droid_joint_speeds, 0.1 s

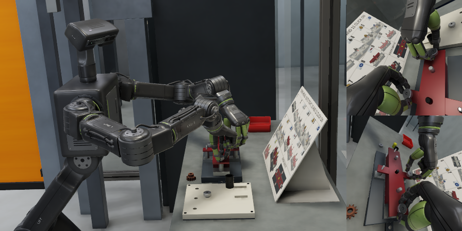R joints 85 49 -80 104 92 -60 -6, 487 -119 88, -1 0 -100, 49 87 0, 16, tips 15 32 124, 24 64 125, 6 63 125, -10 40 61, -21 40 55. L joints 75 24 -66 91 67 -72 13, 540 7 91, 1 1 -100, -66 75 0, 16, tips 15 -30 124, 24 -62 125, 6 -60 124, -10 -40 60, -21 -40 54. Torso joints 392. Base. Camera 525 -1689 703, -12 95 -28, 99 10 -7

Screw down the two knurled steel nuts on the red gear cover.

[-0.39, -0.02, 0.44, 0.64, -1.62, -0.63, 2.50, 0.98, 0.000, 0.000, 0.000, 0.000, 0.000, 0.000, 0.000, 0.000, 0.000, 0.000, 0.000, 0.000, 0.000, 0.000, 0.000, 0.04, -0.22, 0.13, -0.81, 1.15, -0.24, -2.32, 0.99, 0.000, 0.000, 0.000, 0.000, 0.000, 0.000, 0.000, 0.000, 0.000, 0.000, 0.000, 0.000, 0.000, 0.000, 0.000, 0.005, 0.000, 0.000, 0.00]
